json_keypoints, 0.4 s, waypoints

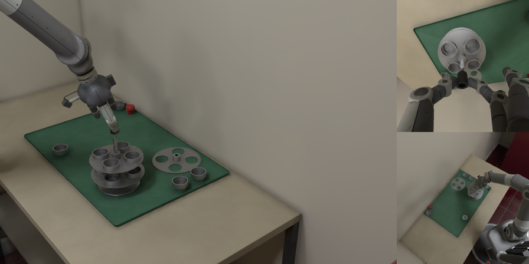R 597 24 240, 31 13 -94, -26 97 4, 19, tips 0 -23 175, 30 96 176, 0 19 177, -30 95 176. Base. Camera 653 -1401 999, 13 86 -49, 99 -15 0
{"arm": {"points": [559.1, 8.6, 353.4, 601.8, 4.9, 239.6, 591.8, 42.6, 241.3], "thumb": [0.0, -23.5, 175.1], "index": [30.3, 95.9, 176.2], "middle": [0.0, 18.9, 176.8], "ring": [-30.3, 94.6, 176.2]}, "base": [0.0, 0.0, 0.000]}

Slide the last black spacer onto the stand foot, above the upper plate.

{"arm": {"points": [561.2, 12.1, 331.0, 600.2, 13.9, 216.8, 594.0, 37.4, 217.7], "thumb": [0.0, -7.6, 168.7], "index": [30.3, 95.5, 176.4], "middle": [0.0, -5.0, 166.7]}}
